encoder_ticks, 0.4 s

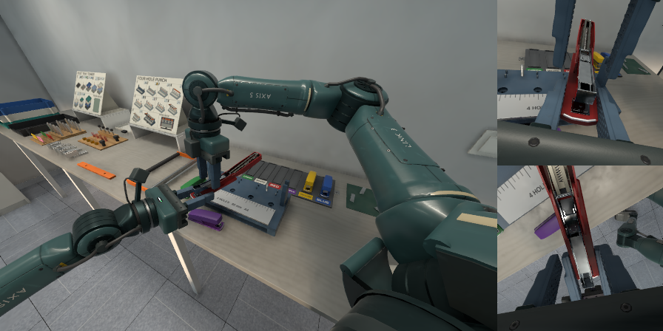R joints 109 36 -94 99 -70 92 -41, 445 -121 1080, -2 8 -100, -97 -25 0, 46. L joints 62 32 -74 112 -110 20 -1, 440 -102 1045, 25 -95 -19, -97 -25 0, 34. Torso joints 393. Base. Camera 107 -44 1340, 72 -41 -55, -49 -87 0
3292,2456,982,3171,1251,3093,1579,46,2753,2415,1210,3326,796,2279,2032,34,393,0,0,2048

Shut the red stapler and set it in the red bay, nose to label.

3307,2524,953,3154,1236,3118,1490,46,2752,2416,1211,3327,797,2277,2031,20,393,0,0,2048
